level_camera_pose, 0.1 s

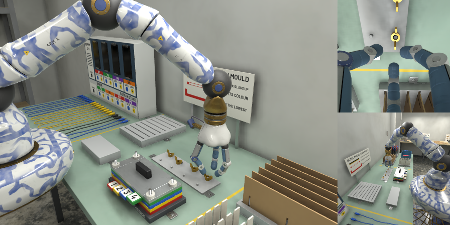R 117 418 639, -1 100 0, 99 0 17, 27, tips 0 -27 147, 16 10 147, -16 10 147. Base. Camera 473, -1 35 94, 100 2 0
R529605410499600500599500517027t500500500i500500500m500500500 B500500500

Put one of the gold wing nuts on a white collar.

R530606410499600500599500515020t500506500i498499499m502499499
